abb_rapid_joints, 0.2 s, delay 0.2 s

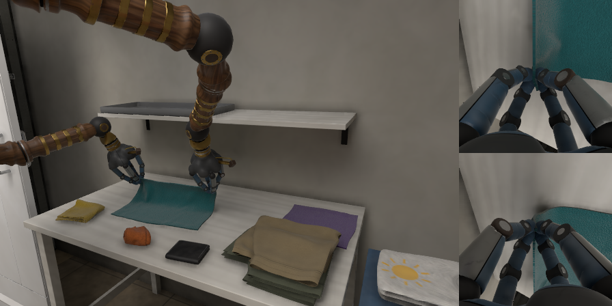R joints 35 79 -126 77 61 -34 -76, 825 -219 105, 40 10 -91, -73 63 -26, 4, tips 0 -13 180, 10 2 181, -1 11 183, -11 -4 181. L joints 25 21 -41 84 16 -73 65, 788 139 105, 43 -16 -89, -63 -76 -16, 2, tips 0 10 180, 12 -4 180, 1 -12 180, -11 2 182. Torso joints 545. Base. Camera -153 -836 545, 85 46 -25, 47 -88 -3
T_ROB_R: MoveAbsJ [34.5,78.7,-126.3,77.0,60.9,-34.0,-75.9], vmax, fine, tool0;
T_ROB_R: g_MoveTo 4.1;
T_ROB_R: Set_thumb [0.0,-13.0,179.6];
T_ROB_R: Set_index [10.1,1.8,181.2];
T_ROB_R: Set_middle [-0.5,10.7,183.3];
T_ROB_R: Set_ring [-10.6,-3.9,181.3];
T_ROB_L: MoveAbsJ [24.8,21.0,-41.1,84.4,15.5,-72.8,65.1], vmax, fine, tool0;
T_ROB_L: g_MoveTo 2.3;
T_ROB_L: Set_thumb [0.0,10.1,180.4];
T_ROB_L: Set_index [12.2,-3.5,180.3];
T_ROB_L: Set_middle [0.6,-11.8,180.4];
T_ROB_L: Set_ring [-11.3,2.5,182.2];
Set_torso [544.7];
Set_base [0.0,0.0,0.0];

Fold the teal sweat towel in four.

T_ROB_R: MoveAbsJ [36.4,78.2,-126.0,80.3,53.6,-35.2,-70.3], vmax, fine, tool0;
T_ROB_R: g_MoveTo 0.0;
T_ROB_R: Set_thumb [0.0,4.1,169.9];
T_ROB_R: Set_index [-18.0,0.1,163.3];
T_ROB_R: Set_middle [0.4,-20.4,164.4];
T_ROB_R: Set_ring [17.6,0.0,162.5];
T_ROB_L: MoveAbsJ [25.9,18.9,-41.2,87.1,14.2,-72.5,64.4], vmax, fine, tool0;
T_ROB_L: g_MoveTo 0.0;
T_ROB_L: Set_thumb [0.0,-9.3,168.7];
T_ROB_L: Set_index [-14.4,-0.1,163.3];
T_ROB_L: Set_middle [-0.4,15.3,162.9];
T_ROB_L: Set_ring [18.3,0.4,162.7];
Set_base [-0.2,0.1,0.0];
